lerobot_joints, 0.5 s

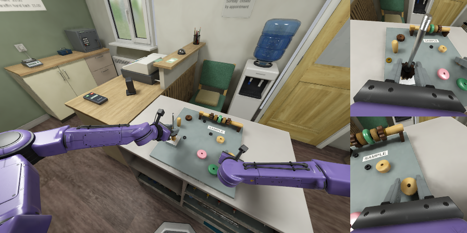R joints 99 57 52 136 -13 110 86, 464 -265 38, 69 -39 -61, -49 -87 0, 40. L joints 97 50 74 122 31 44 49, 544 40 131, 64 -51 -57, -62 -78 0, 36. Torso joints 744. Base. Camera 133 5 606, 73 5 -68, 6 -100 0
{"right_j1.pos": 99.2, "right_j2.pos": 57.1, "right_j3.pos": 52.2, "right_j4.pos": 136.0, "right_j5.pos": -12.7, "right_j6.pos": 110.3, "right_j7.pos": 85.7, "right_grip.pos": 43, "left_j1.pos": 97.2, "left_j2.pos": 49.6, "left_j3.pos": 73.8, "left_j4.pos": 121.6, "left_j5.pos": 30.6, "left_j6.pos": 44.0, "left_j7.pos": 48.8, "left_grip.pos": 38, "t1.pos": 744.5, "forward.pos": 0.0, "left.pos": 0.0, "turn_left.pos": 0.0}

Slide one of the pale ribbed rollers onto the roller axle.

{"right_j1.pos": 106.2, "right_j2.pos": 58.6, "right_j3.pos": 57.7, "right_j4.pos": 139.8, "right_j5.pos": -3.5, "right_j6.pos": 106.9, "right_j7.pos": 77.5, "right_grip.pos": 1, "left_j1.pos": 98.5, "left_j2.pos": 57.6, "left_j3.pos": 73.0, "left_j4.pos": 129.9, "left_j5.pos": 25.4, "left_j6.pos": 49.8, "left_j7.pos": 51.7, "left_grip.pos": 38, "t1.pos": 744.5, "forward.pos": 0.0, "left.pos": 0.0, "turn_left.pos": 0.0}
